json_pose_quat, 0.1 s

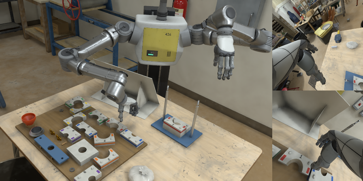R 490 -189 98, 1 0 -100, -72 69 0, 68, tips 11 4 134, 24 88 135, 6 88 135, -11 87 131. L 621 194 463, 0 0 -100, -100 0 0, 104, tips 9 10 133, 25 -112 135, 6 -113 135, -11 -113 131. Base. Camera 1613 -204 953, -85 4 -52, 2 100 6
{"right": {"position": [0.490, -0.189, 0.098], "rotation": [0.004, -0.392, 0.920, 0.000], "gripper": 0.068, "thumb": [0.011, 0.004, 0.134], "index": [0.024, 0.088, 0.135], "middle": [0.006, 0.088, 0.135], "ring": [-0.011, 0.087, 0.131]}, "left": {"position": [0.621, 0.194, 0.463], "rotation": [0.001, 0.707, -0.707, -0.001], "gripper": 0.104, "thumb": [0.009, 0.010, 0.133], "index": [0.025, -0.112, 0.135], "middle": [0.006, -0.113, 0.135], "ring": [-0.011, -0.113, 0.131]}, "base": [0.000, 0.000, 0.000]}

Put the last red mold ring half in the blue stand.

{"right": {"position": [0.487, -0.223, 0.086], "rotation": [-0.001, -0.397, 0.918, 0.001], "gripper": 0.049, "thumb": [0.013, 0.014, 0.134], "index": [0.024, 0.077, 0.135], "middle": [0.006, 0.077, 0.135], "ring": [-0.011, 0.080, 0.131]}, "left": {"position": [0.621, 0.193, 0.463], "rotation": [0.000, 0.707, -0.707, -0.001]}}
